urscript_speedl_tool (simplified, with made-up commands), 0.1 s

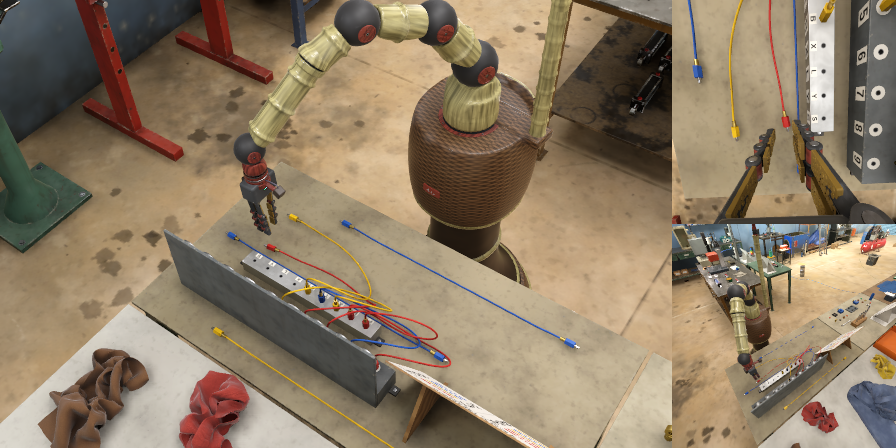R -283 1675 1447, 5 100 -4, -61 0 -79, 28. Base. Camera 1792, -4 76 65, 100 6 0

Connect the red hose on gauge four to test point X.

speedl(in_tool([-0.028, 0.007, 0.134, -0.03, -0.39, -0.33]), a=5)
rq_move(201)
set_base([0.000, 0.000, 0.00])
